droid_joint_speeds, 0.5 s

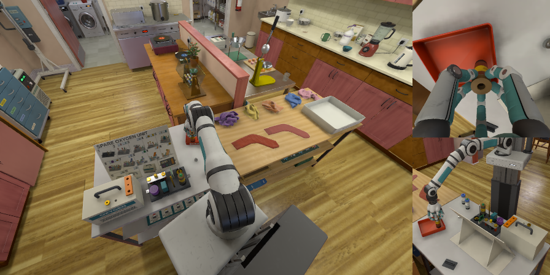R joints 23 80 48 0 52 -101, 703 -271 98, 0 0 -100, 20 98 0, 33, tips 0 -24 146, 23 -7 146, 15 20 146, -15 20 146, -23 -7 146. Torso joints 896. Base. Camera 4 138 1018, 50 -39 -77, -62 -79 0

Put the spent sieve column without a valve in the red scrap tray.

[0.00, -0.01, 0.01, 0.00, 0.00, 0.02, 0.76, 0.000, -0.040, 0.019, 0.055, -0.019, 0.032, 0.032, 0.049, 0.029, -0.033, 0.046, 0.031, -0.050, -0.015, 0.026, 0.000, 0.000, 0.000, 0.000]
